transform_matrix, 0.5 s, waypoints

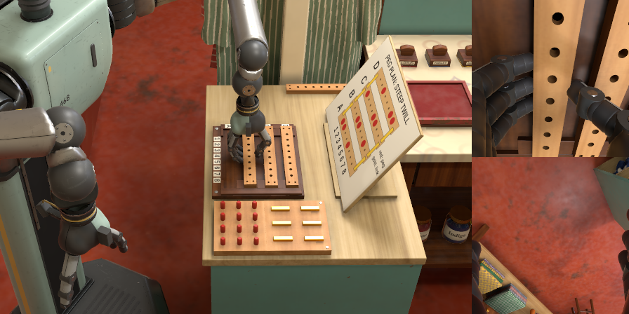R 421 -382 282, 0 0 -100, 0 100 0, 126, tips 0 -75 145, 23 74 147, 0 74 147, -23 74 147. L 421 303 18, 4 0 -100, 89 45 4, 26, tips 0 23 144, 23 -21 146, 0 -21 146, -23 -20 147. Base. Camera 1007 -999 1300, -32 67 -67, 90 44 1
right matrix: -1.000 -0.001 -0.005 0.421 -0.001 1.000 0.002 -0.382 0.005 0.002 -1.000 0.282; gripper: 0.126; thumb: 0.000 -0.075 0.145; index: 0.023 0.074 0.147; middle: 0.000 0.074 0.147; ring: -0.023 0.074 0.147
left matrix: -0.450 0.892 0.042 0.421 0.893 0.451 0.000 0.303 -0.018 0.037 -0.999 0.018; gripper: 0.026; thumb: 0.000 0.023 0.144; index: 0.023 -0.021 0.146; middle: 0.000 -0.021 0.146; ring: -0.023 -0.020 0.147
base: 0.000 0.000 0.000

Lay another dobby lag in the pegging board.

right matrix: -1.000 0.000 -0.002 0.421 0.000 1.000 -0.002 -0.381 0.002 -0.002 -1.000 0.282
left matrix: -0.451 0.892 -0.022 0.423 0.893 0.450 -0.027 0.304 -0.014 -0.032 -0.999 0.014; gripper: 0.012; thumb: 0.000 0.000 0.135; index: 0.023 -0.008 0.142; middle: 0.000 -0.009 0.142; ring: -0.023 -0.005 0.141
base: 0.001 0.000 0.000
